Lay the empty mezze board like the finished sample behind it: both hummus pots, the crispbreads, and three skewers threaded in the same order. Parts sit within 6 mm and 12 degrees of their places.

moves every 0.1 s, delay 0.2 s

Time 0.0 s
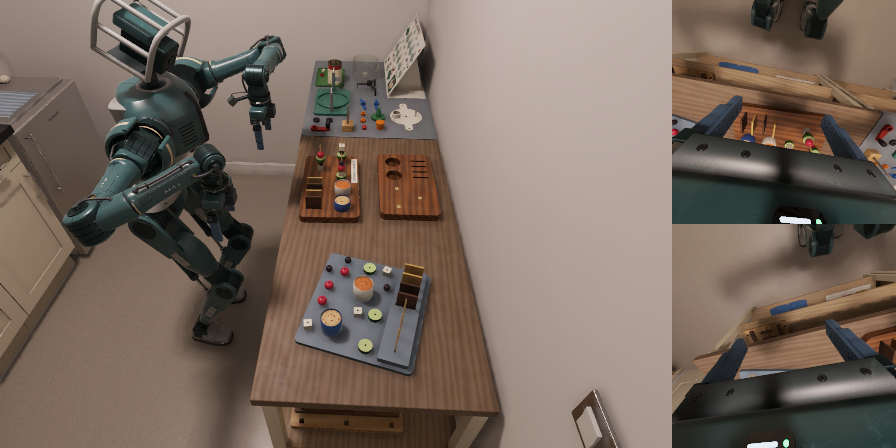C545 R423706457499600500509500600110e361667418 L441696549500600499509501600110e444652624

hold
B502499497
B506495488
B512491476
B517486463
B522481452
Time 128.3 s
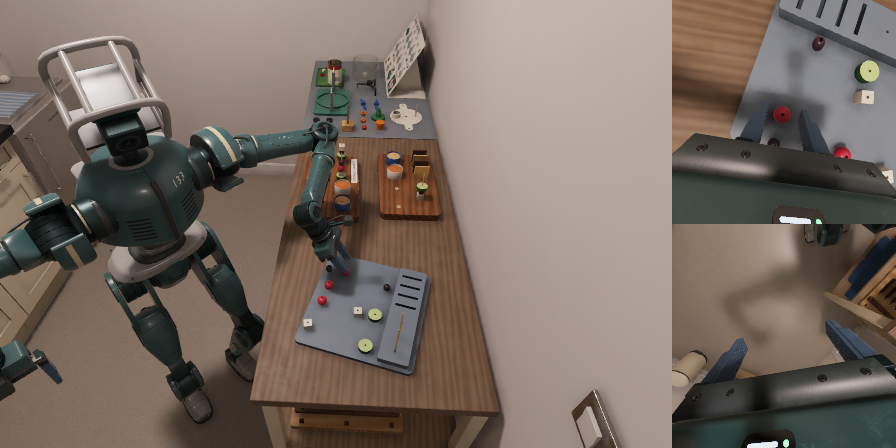C545 R354700332499600500572500570110e288669356 L509741450550586492483501401042e490681528

L500515499
L500515499499500500497
L499513500
L500511500
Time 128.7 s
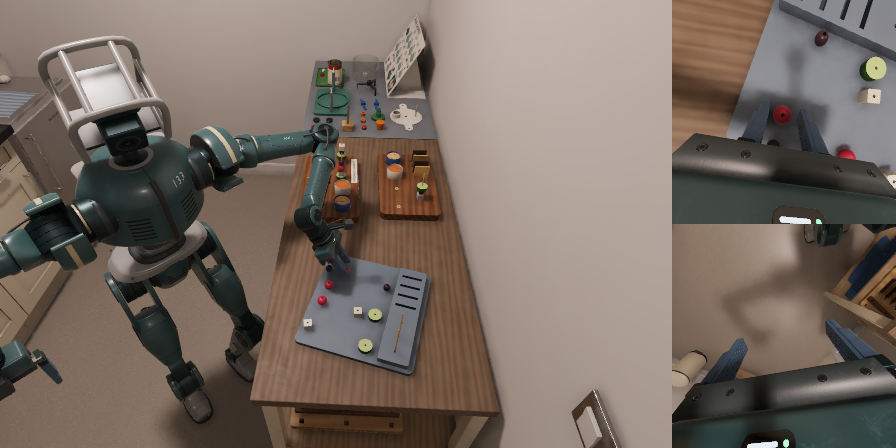C545 R354700332499600500572500570110e288669356 L509745450549587492483501401039e491682527

hold
L500502500
hold
L500500500501500500497
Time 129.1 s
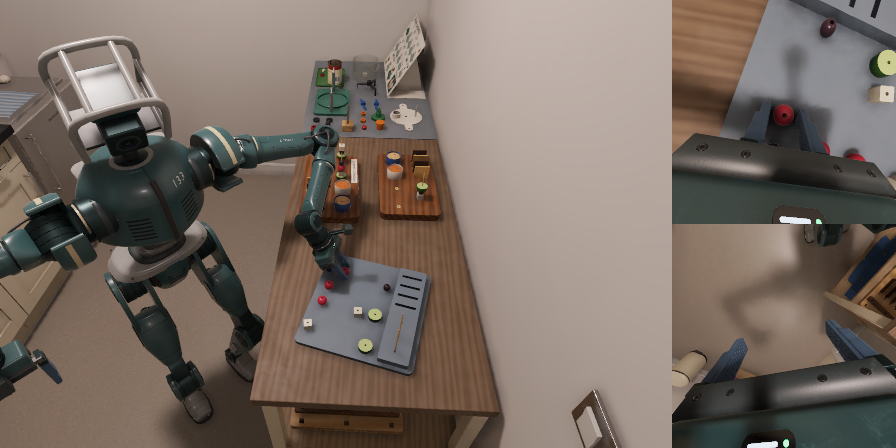C545 R354700332499600500572500570110e288669356 L509750450549586491483500401036e491684527

L500500500
L500500500500500500500
L500500500499500500497
hold
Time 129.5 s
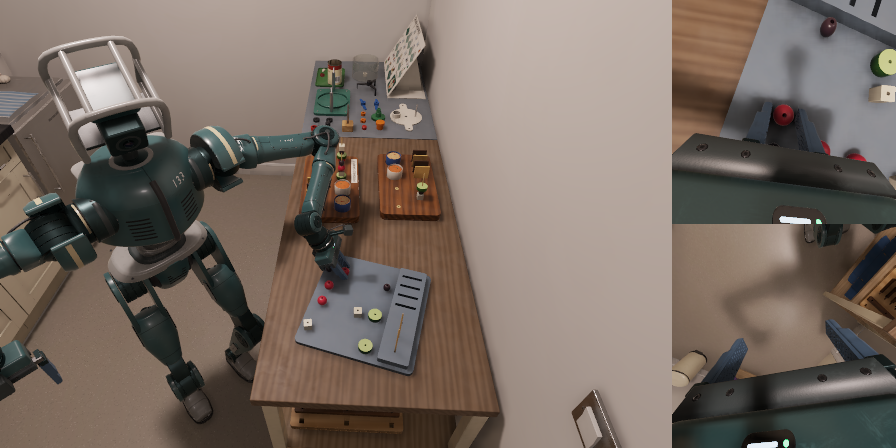C545 R354700332499600500572500570110e288669356 L509750450549587492483501401033e491684526

L500500500500500500497
hold
L500500500500500500497
hold
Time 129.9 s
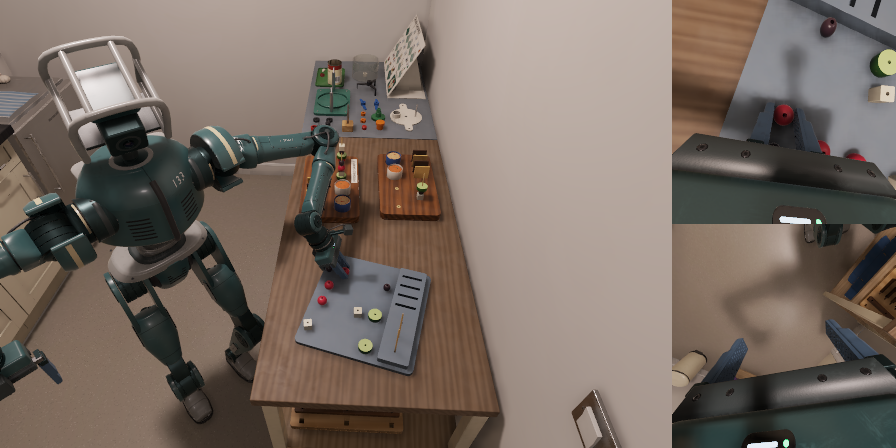C545 R354700332499600500572500570110e288669356 L509750450549586491483500401027e491684527

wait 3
L500489501
L502479503
L507472509
L512471519
L519473530500499500500
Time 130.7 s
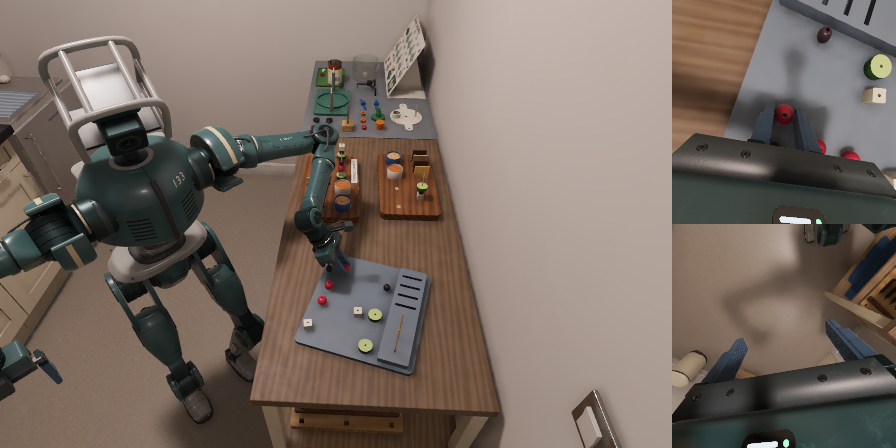C545 R354700332499600500572500570110e288669356 L509747450550586491483500401026e490682528

L525478538500498500500
L528482542501498500500
L529485543501498500500
L529488543500497500500
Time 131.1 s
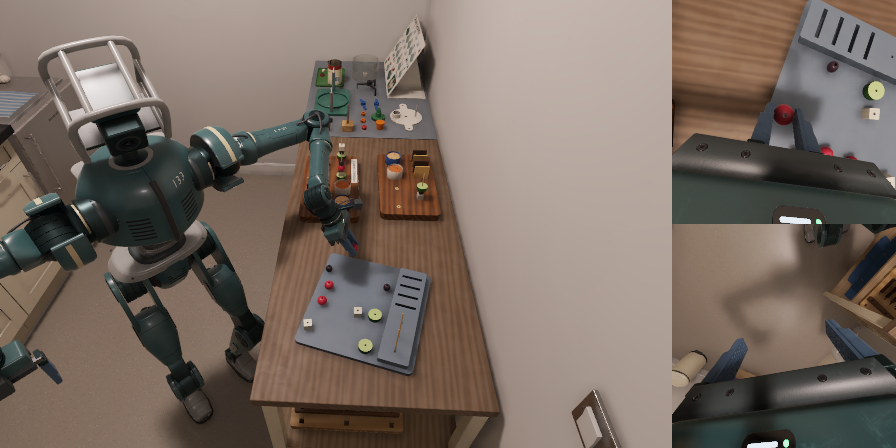C545 R354700332499600501572500570110e288669356 L517734462550586492484500401026e483677541

L529489545
L529490545500498500500e477497521
L529490544500498500500
L529490543500498500500
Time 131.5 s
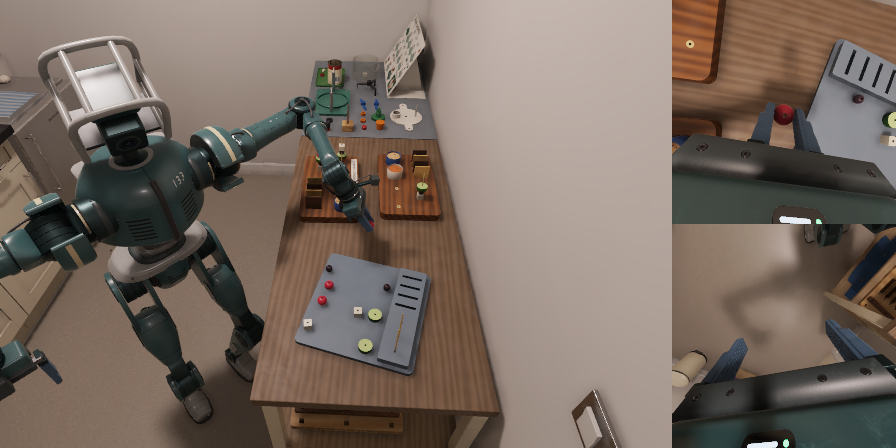C545 R354700332499600501572500570110e288669356 L530728481550587494488500401026e472672553

L529489544501498499500
L529489545501498499500
L528490545500498500500
L529489543500498500500e497501502
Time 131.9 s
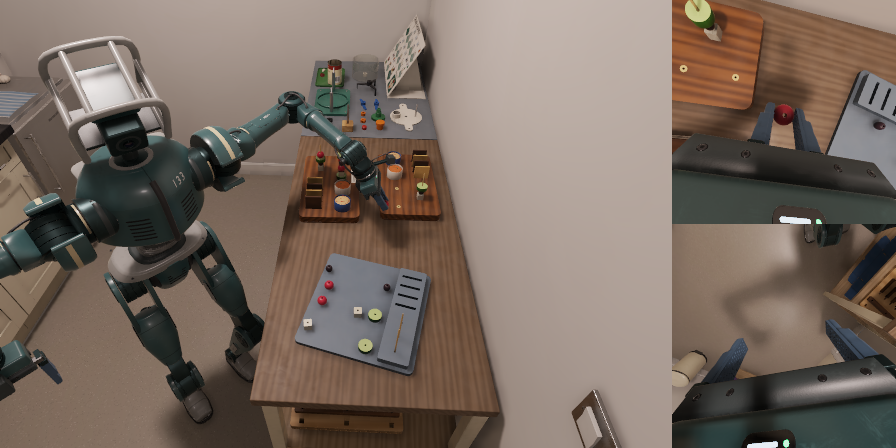C545 R354700332499600501572500570110e288670356 L542723501550586495491500400026e464671558

L529489544500498500500e501505500
L529490543500498500500
L529491541500498499500
L527493532501498499500
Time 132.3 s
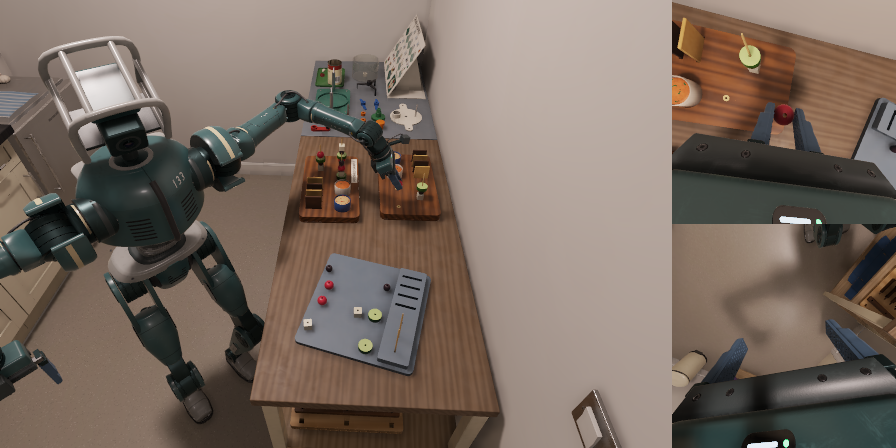C545 R354700332499600500572500570110e288669356 L555719520550587497494500400026e463672560

L524496520
L518499510
L511501503
L506501500
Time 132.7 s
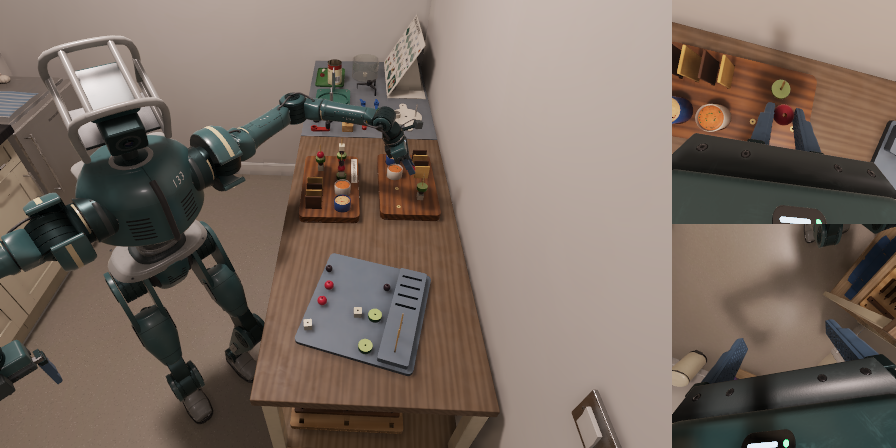C545 R354700332499600500572500570110e288669356 L567716534550586498496500400026e467672557

hold
hold
hold
L506500499
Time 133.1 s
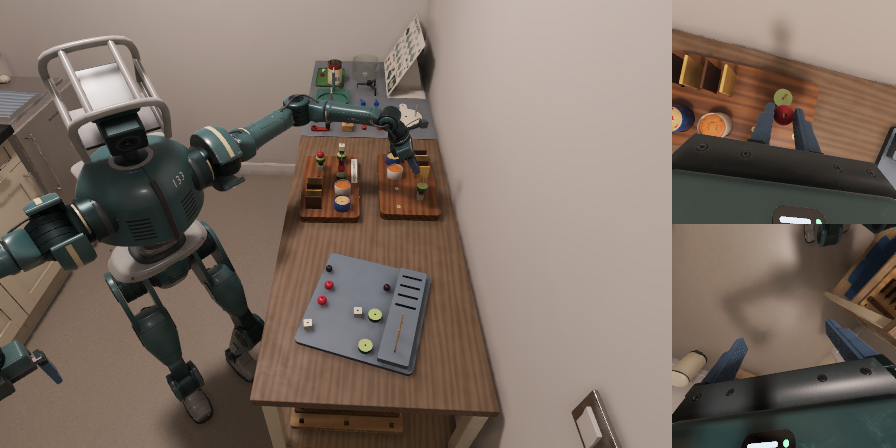C545 R354700332499600500572500570110e288669356 L570716535550586499496501400026e469672555

L513500499
L517500499
L517501499
L512503499
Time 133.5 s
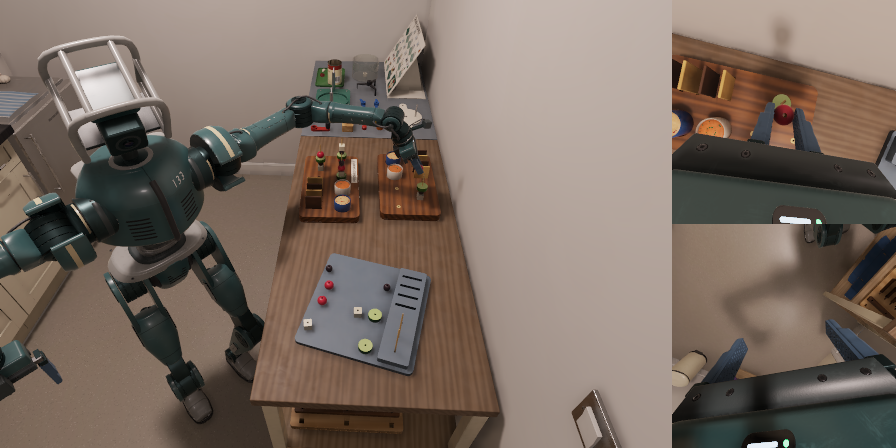C545 R354700332499600500572500570110e288669356 L572716535550586499496501400026e472673553

L506504500
L502505501
L500505501
L500504500
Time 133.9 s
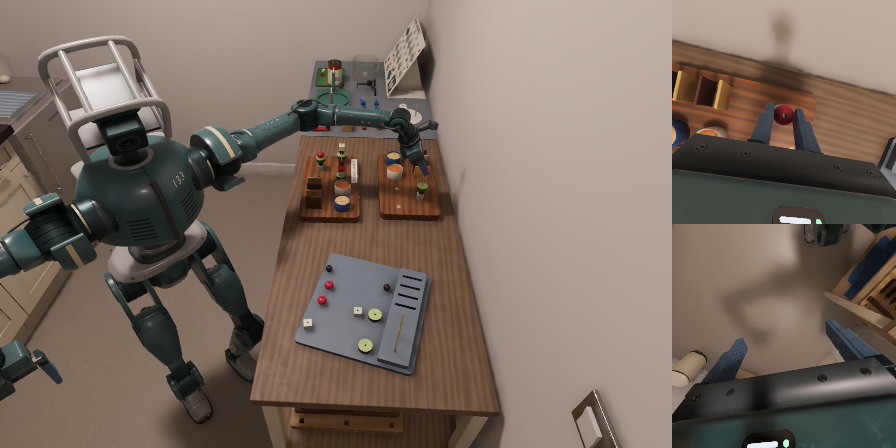C545 R354700332499600500572500570110e288669356 L578717535550586499496501400026e476673549

hold
hold
hold
L500508500
L500518500
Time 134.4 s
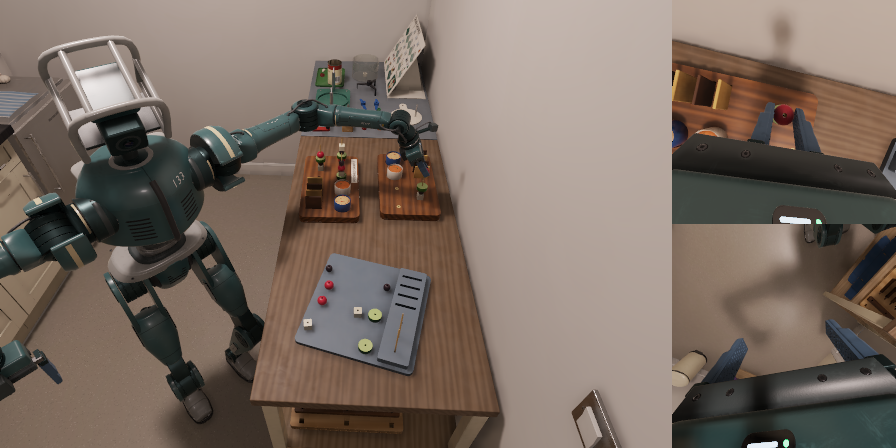C545 R354700332499600500572500570110e288669356 L578719535550586499496501400026e476673549

L500526500
L500527500
L499520500
L499512500
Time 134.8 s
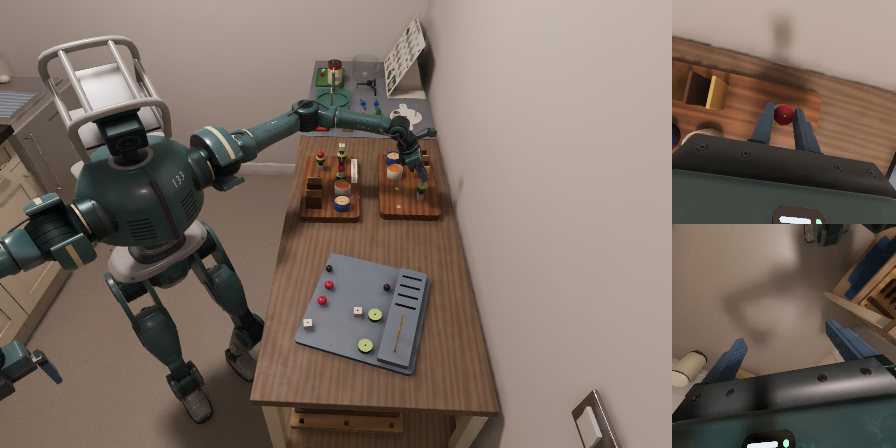C545 R354700332499600500572500570110e288669356 L578724535551586499496501400026e476674549

hold
L500501500
L500501500500500501500
hold
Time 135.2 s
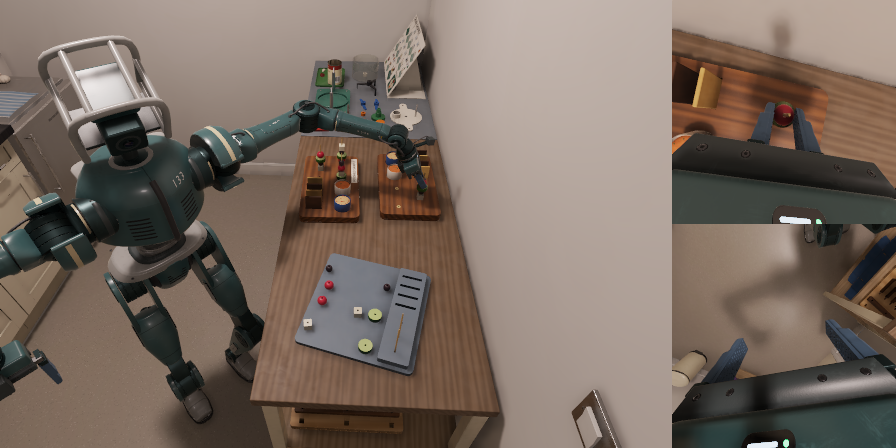C545 R354700332499600500572500570110e288669356 L578731535551586499496501400026e477674548

hold
L500500500500500500512
hold
hold
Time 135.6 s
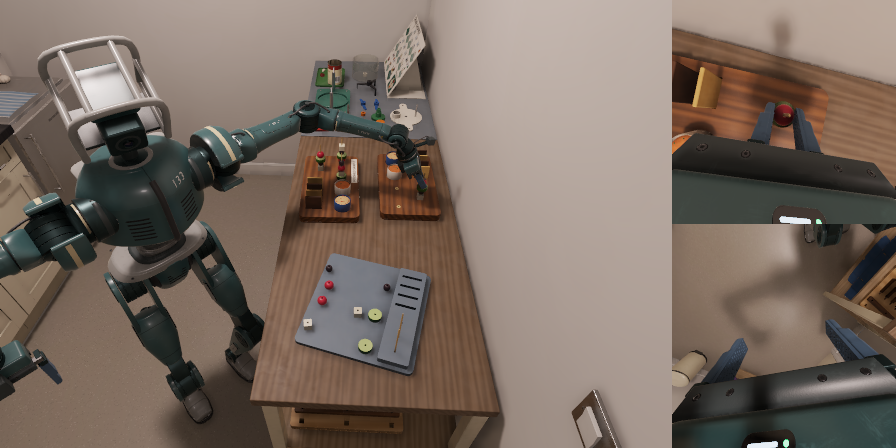C545 R354700332499600500572500570110e288669356 L578732535550587499496501400026e477674548

hold
L499499500
L493493500
L485487500
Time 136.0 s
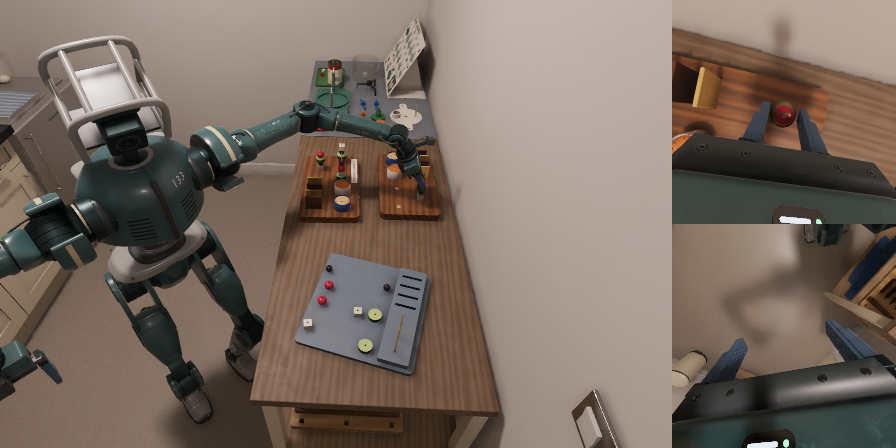C545 R354700332499600500572500570110e288669356 L578732535550587499496501400038e477674548

L476482497
L471482491e478496519
L468488478500501500500e480498516
L468495466500502500485
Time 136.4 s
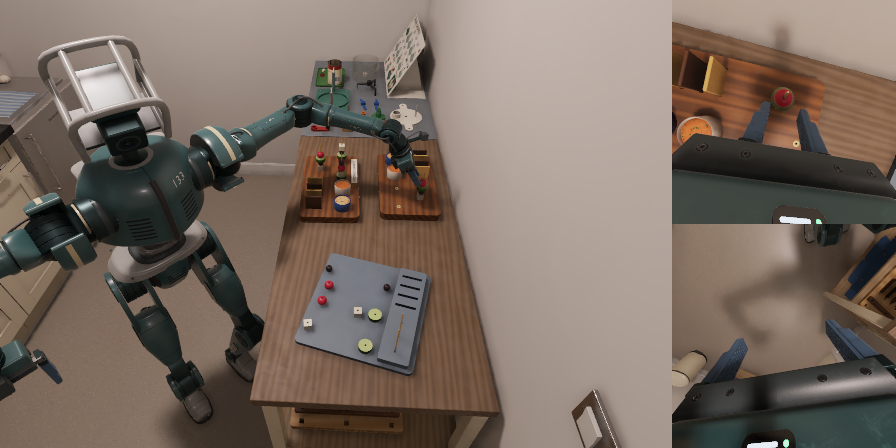C545 R354700332499600500572500570110e288669356 L570726534550586499496501400038e471672553

L471499457499503500500
L475502453499503501500
L481504450500503501500
L486505448500503500500
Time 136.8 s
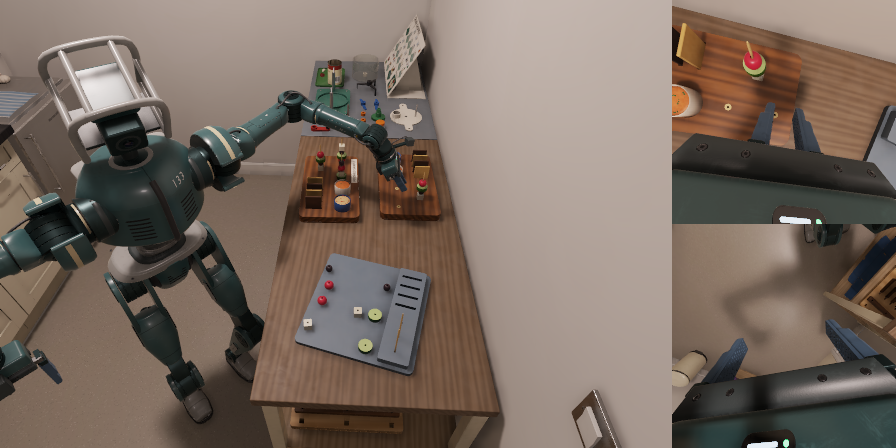C545 R354700332499600500572500570110e288669356 L557723518551586497493500400023e465671558

L489506447500503500500
L490506447500503500500
L491506447500503500500
L491506447500503501500
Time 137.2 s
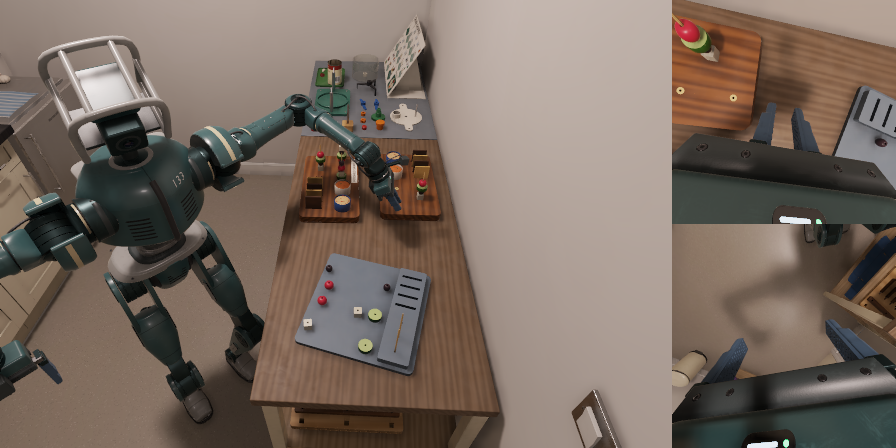C545 R354700332499600500572500570110e288669356 L551725496550586495489501401023e470672554

L491505448500503501500
L491505447500503500500
L491506447500503499500
L491506447499503500500e522507466
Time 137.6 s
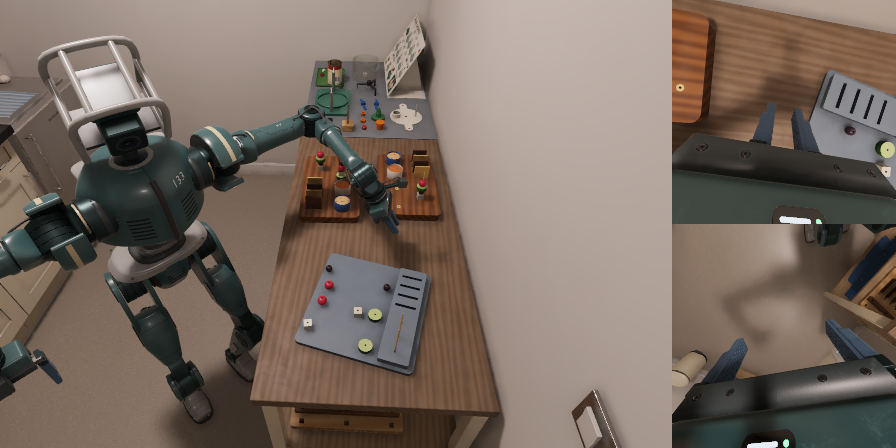C545 R354700332499600500572500570110e288669356 L547728473549587493485501401023e481675543

L491506448499503500500
L491505447500503500500
L491506448500503500500
L491506447500503500500
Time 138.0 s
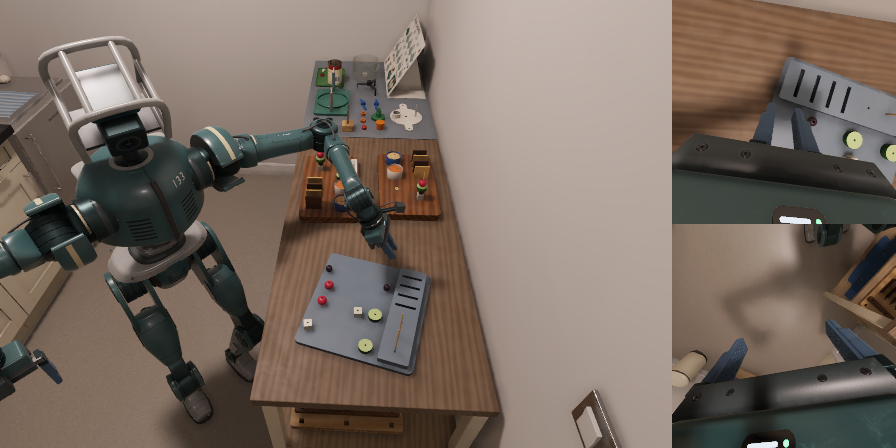C545 R354700332499600500572500570110e288670356 L543731449549586490480500402023e491679528

L491506447500503500500
L491505447500503500500
L490505447500503500500e505503453
L491506447499503499500
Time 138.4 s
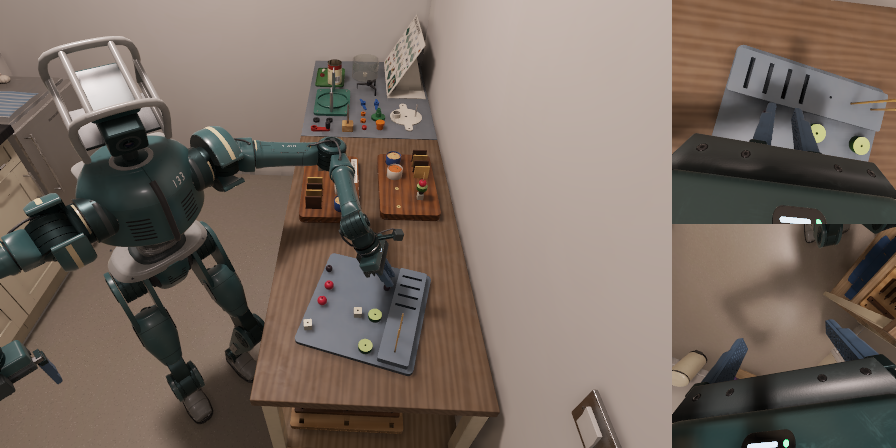C545 R354700332499600500572500570110e288670356 L539733426548587488476500403023e497683509

L493507448499504499500
L496510452500504500500
L501511465
L505511480
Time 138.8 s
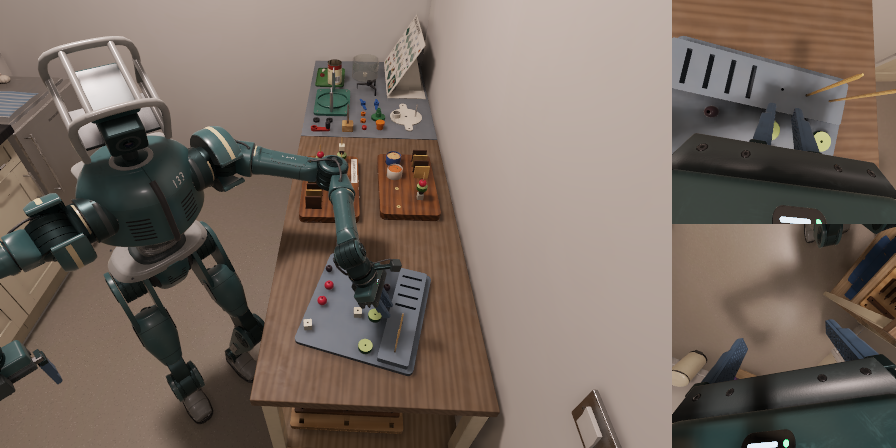C545 R354700332499600500572500570110e288670356 L536736406548586486472500404023e498685488

L505507492
hold
L501500500
hold
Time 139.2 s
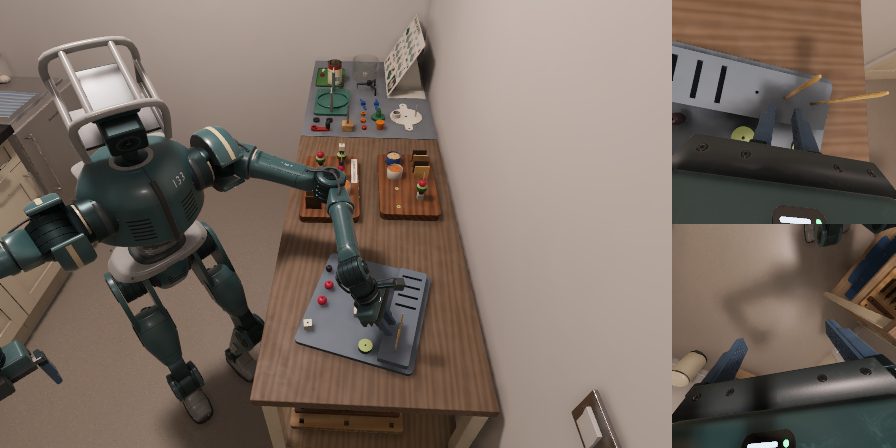C545 R354700332499600500572500570110e288670356 L537740395548587485470500405023e496687477

L501501500500500500491
L506504498
L512506496
L515507495
L513505496
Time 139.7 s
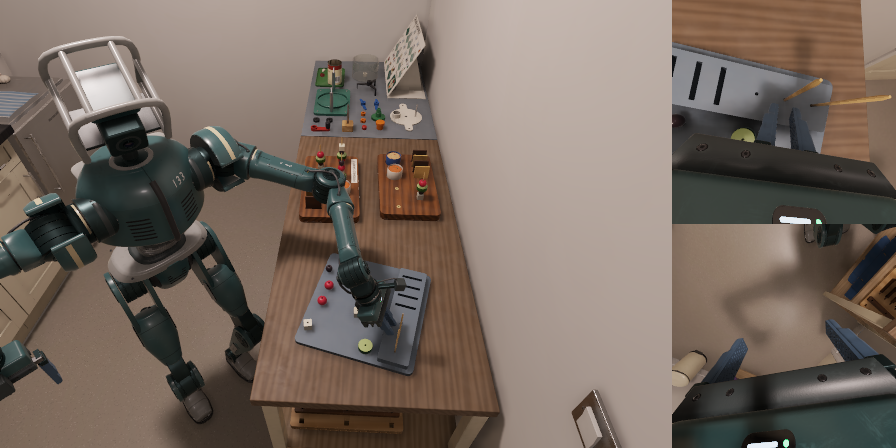C545 R354700332499600500572500570110e288670356 L538741395548587485470500405014e495687476

L507503498
hold
hold
L500500500499500500485
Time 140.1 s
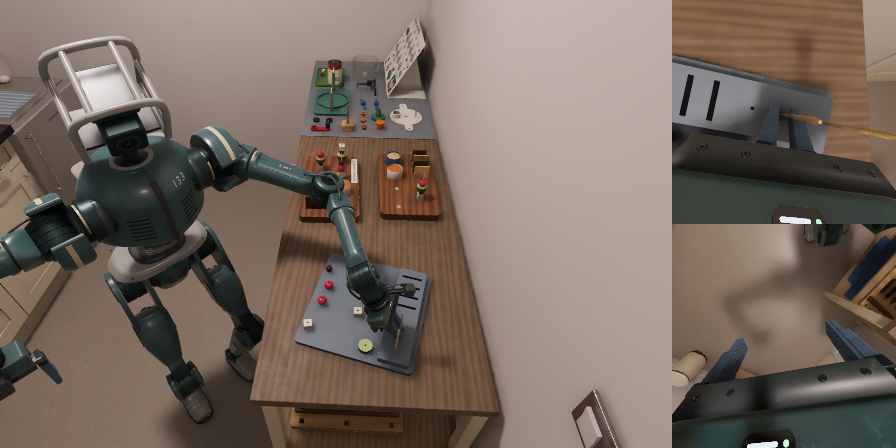C545 R354700332499600500572500570110e288670356 L543743394548587485470500405014e494688473

L500500500
L500500500500500500500
hold
hold
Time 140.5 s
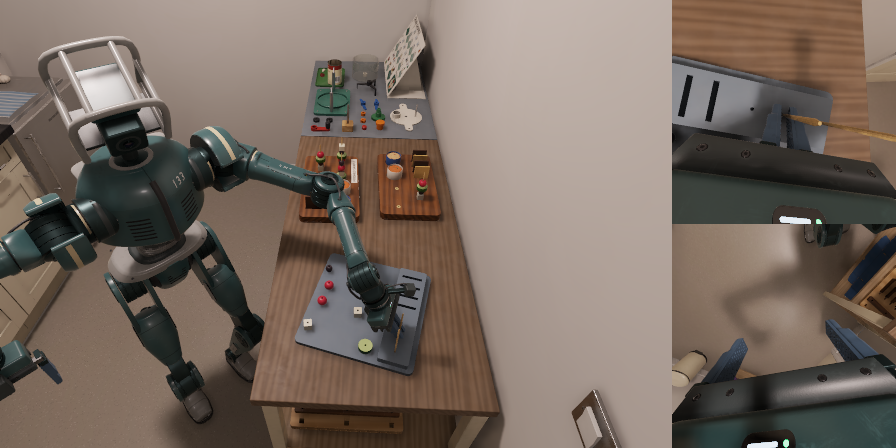C545 R354700332499600500572500570110e288670356 L543743393548586485470500405005e494688473

hold
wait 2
L500491500
L500482501
L501477508
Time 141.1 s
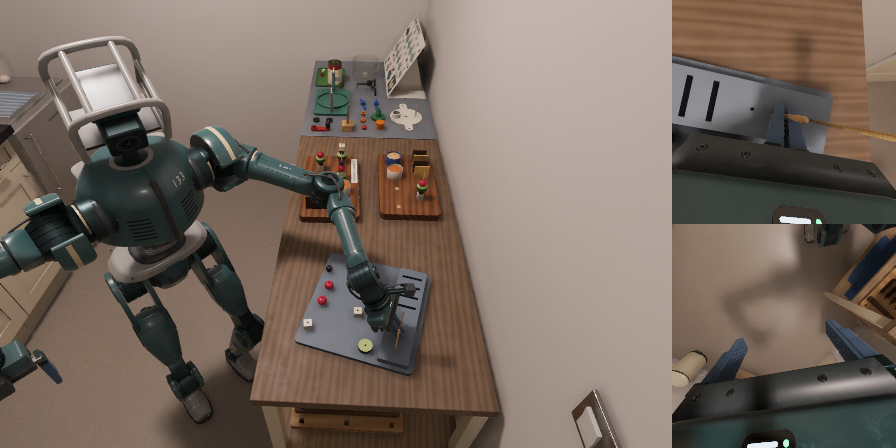C545 R354700332499600500572500570110e288670356 L543743393548586485470500405003e494688473

L501477517500499500500
L502479533500498500500
L503482546500498500500
L503486554500497500500
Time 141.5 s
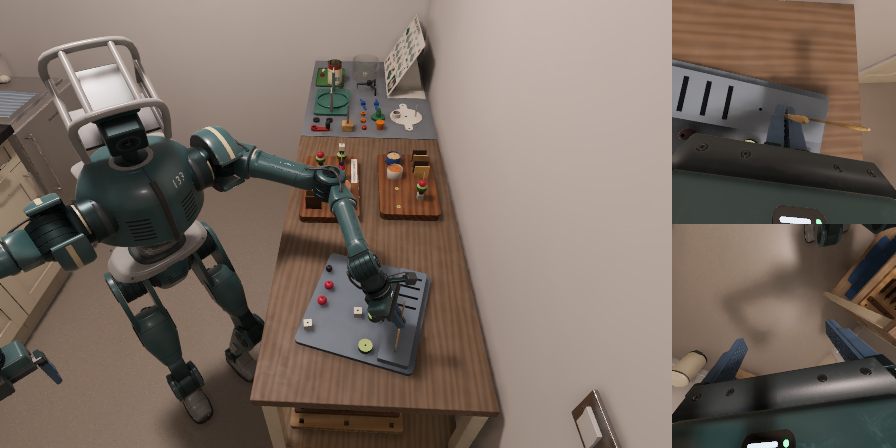C545 R354700332499600501572500570110e288670356 L543734397548586485470500404003e496684477

L503489555501497501500
L503493557501497501500
L503497556500497500500
L503500556500497500500
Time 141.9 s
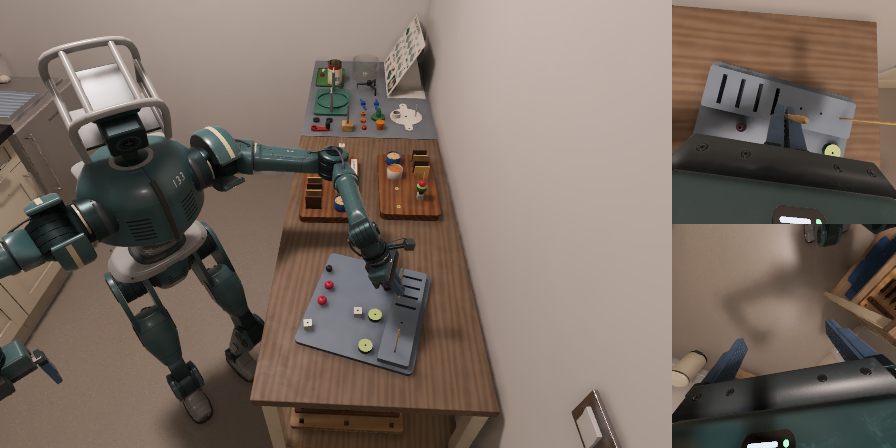C545 R354700332499600501572500570110e288670356 L545727419549586487474500403003e498682498

L504500556500497501500
L504500556501497501500
L503501556501497500500
L503500556500497500500
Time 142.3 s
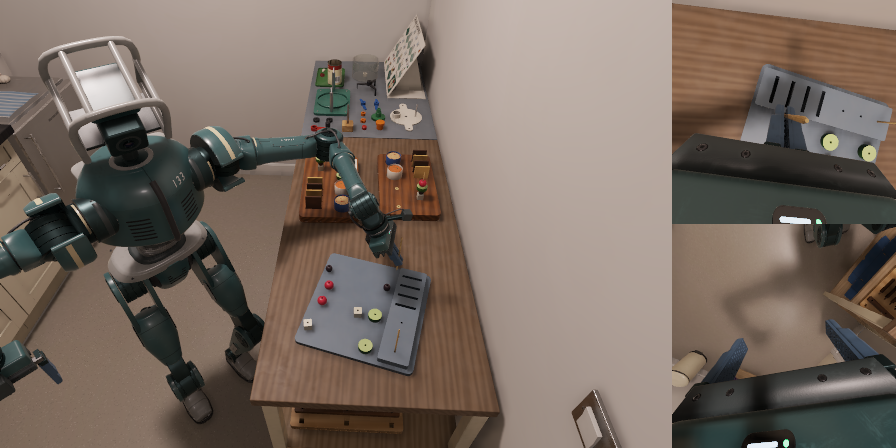C545 R354700332499600501572500570110e288670356 L546726443549586489478500402003e494680520

L503500556500497500500
L504500556500498500500
L504500556500498500500
L503500556500497500500
